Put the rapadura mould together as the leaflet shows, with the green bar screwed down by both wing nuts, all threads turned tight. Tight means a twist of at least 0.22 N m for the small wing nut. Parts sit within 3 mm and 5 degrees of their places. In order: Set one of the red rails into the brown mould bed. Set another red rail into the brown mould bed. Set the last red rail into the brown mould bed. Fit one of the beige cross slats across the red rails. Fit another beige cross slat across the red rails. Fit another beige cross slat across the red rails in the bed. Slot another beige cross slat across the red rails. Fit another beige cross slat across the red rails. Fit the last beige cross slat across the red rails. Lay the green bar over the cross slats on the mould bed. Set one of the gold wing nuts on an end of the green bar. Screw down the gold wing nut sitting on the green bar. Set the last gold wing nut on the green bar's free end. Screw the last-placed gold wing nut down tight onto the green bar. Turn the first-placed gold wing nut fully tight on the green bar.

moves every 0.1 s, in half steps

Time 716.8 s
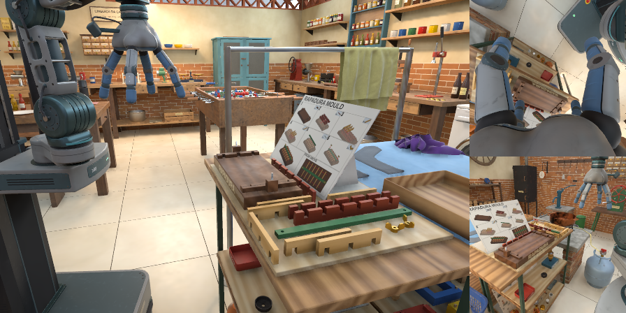C518 R444515429500600500496500600161t500407658i593500658m500593658r407500658e376466449

hold
B501500498
B502500492
B505500483
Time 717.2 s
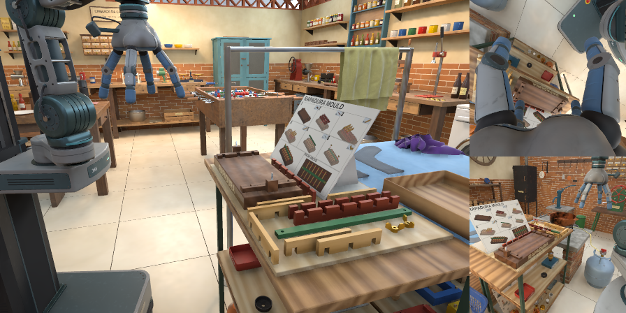C518 R443515427500600500497500600161t500407658i593500658m500593658r407500658e376466449

B508500475
B510500467
B512500460
R499500498 B514499453
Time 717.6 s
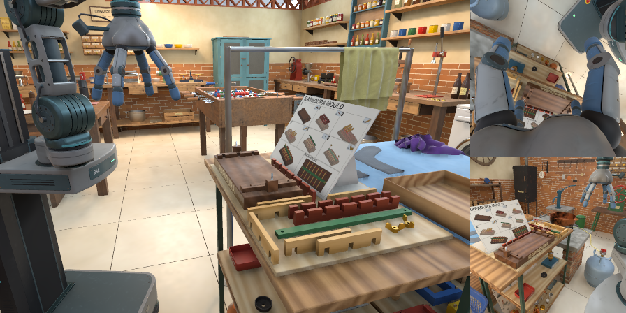C518 R442515416500600500508500600161t500407658i593500658m500593658r407500658e378466445

B516499447
R499500498 B518499442
B520499437
B522499431
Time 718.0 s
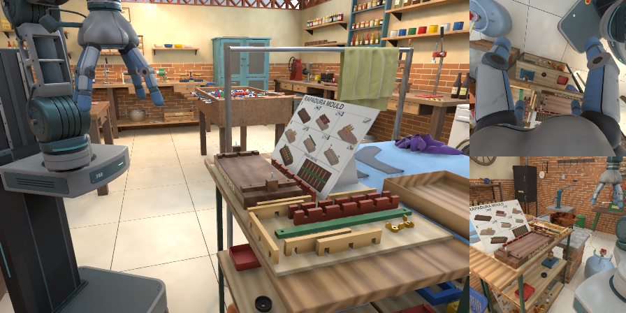C518 R438515398500600500526500596161t500407658i593500658m500593658r407500658e380466439

B523498427
B523498424
R499500498 B524498422
B525498421
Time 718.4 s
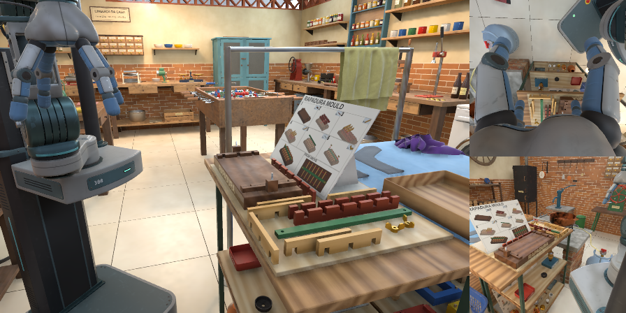C518 R427515376500600500548500588161t500407658i593500658m500593658r407500658e381466429

B526498419
B525498419
B525498419
B525498421
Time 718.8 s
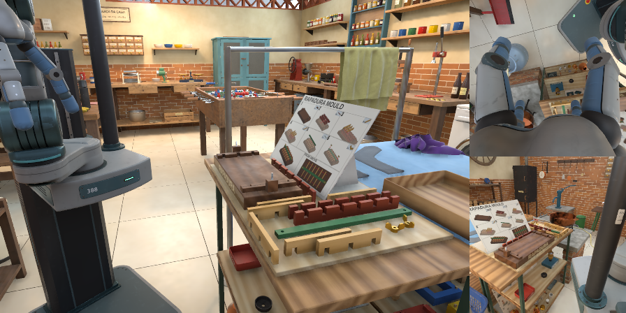C518 R411515356500600500569500573161t500407658i593500658m500593658r407500658e379466419

B524498424
B523498427
B522498430
B520498435
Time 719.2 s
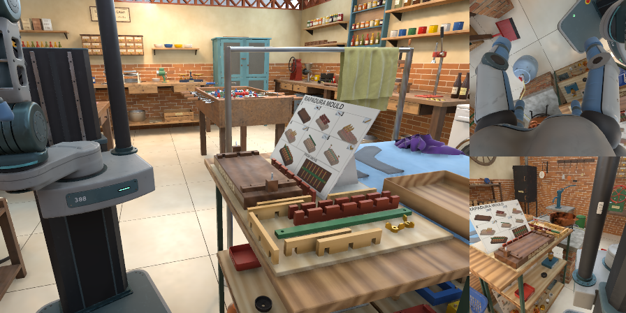C518 R392515342500600500583500555161t500407658i593500658m500593658r407500658e376466411

B519498440
B517499446
B515499452
R501500502 B513499458
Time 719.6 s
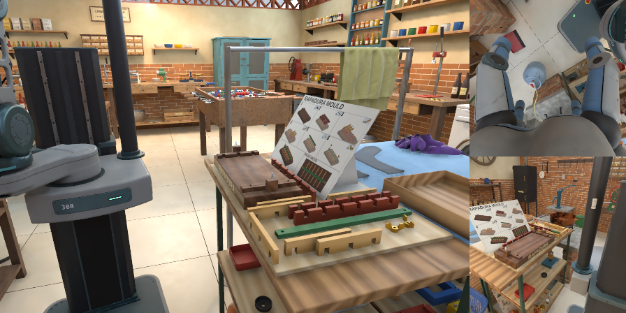C518 R377515334500600500591500541161t500407658i593500658m500593658r407500658e372466405

B511499464
B509499473
R503498501 B506499480
B503499488
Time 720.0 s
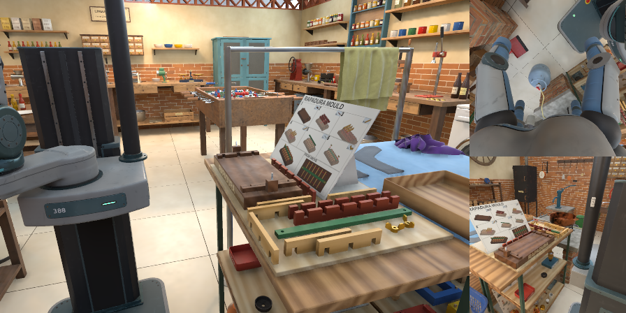C518 R370515332500600500594500534161t500407658i593500658m500593658r407500658e370466403

hold
R500500500 B501499503
B503499510
B505499519
